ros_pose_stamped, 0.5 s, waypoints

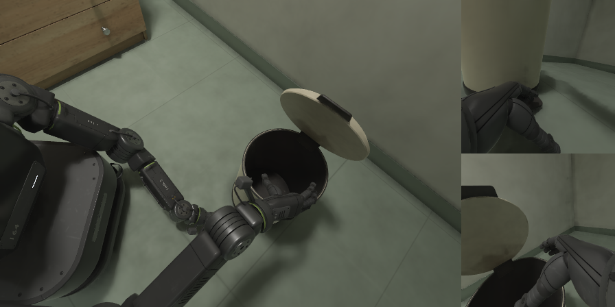R 729 58 436, 27 78 -57, 96 -23 14, 81, tips 13 -15 101, 18 94 102, 3 94 103, -10 95 100, -23 92 83. L 618 -22 33, 50 -61 -62, -83 -55 -14, 81, tips 12 11 103, 18 -88 105, 3 -90 105, -10 -91 102, -19 -75 90. Camera 558 -106 925, 7 42 -90, 100 2 8
right_pose: {position: {x: 0.7294, y: 0.0578, z: 0.4364}, orientation: {x: -0.674, y: -0.576, z: -0.399, w: 0.235}}
right_gripper: {position: 0.0806}
right_thumb: {thumb_x: 0.0131, thumb_y: -0.0155, thumb_z: 0.1007}
right_index: {index_x: 0.0176, index_y: 0.0936, index_z: 0.1016}
right_middle: {middle_x: 0.0029, middle_y: 0.0941, middle_z: 0.1027}
right_ring: {ring_x: -0.0104, ring_y: 0.0947, ring_z: 0.0996}
right_little: {little_x: -0.0233, little_y: 0.0923, little_z: 0.0827}
left_pose: {position: {x: 0.6183, y: -0.0222, z: 0.0332}, orientation: {x: 0.778, y: -0.452, z: 0.410, w: 0.151}}
left_gripper: {position: 0.0806}
left_thumb: {thumb_x: 0.0124, thumb_y: 0.0109, thumb_z: 0.1031}
left_index: {index_x: 0.0177, index_y: -0.0880, index_z: 0.1046}
left_middle: {middle_x: 0.0033, middle_y: -0.0897, middle_z: 0.1054}
left_ring: {ring_x: -0.0104, ring_y: -0.0905, ring_z: 0.1017}
left_little: {little_x: -0.0194, little_y: -0.0755, little_z: 0.0901}

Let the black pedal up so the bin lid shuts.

right_pose: {position: {x: 0.6914, y: -0.0429, z: 0.4344}, orientation: {x: -0.673, y: -0.578, z: -0.397, w: 0.236}}
right_thumb: {thumb_x: 0.0128, thumb_y: -0.0152, thumb_z: 0.1010}
right_index: {index_x: 0.0175, index_y: 0.0942, index_z: 0.1019}
right_middle: {middle_x: 0.0029, middle_y: 0.0947, middle_z: 0.1026}
right_ring: {ring_x: -0.0105, ring_y: 0.0954, ring_z: 0.0993}
right_little: {little_x: -0.0230, little_y: 0.0930, little_z: 0.0822}
left_pose: {position: {x: 0.6183, y: -0.0221, z: 0.0452}, orientation: {x: 0.781, y: -0.445, z: 0.407, w: 0.163}}
left_thumb: {thumb_x: 0.0125, thumb_y: 0.0110, thumb_z: 0.1037}
left_index: {index_x: 0.0177, index_y: -0.0887, index_z: 0.1046}
left_middle: {middle_x: 0.0030, middle_y: -0.0894, middle_z: 0.1055}
left_ring: {ring_x: -0.0170, ring_y: -0.0844, ring_z: 0.1037}
left_little: {little_x: -0.0229, little_y: -0.0851, little_z: 0.0873}
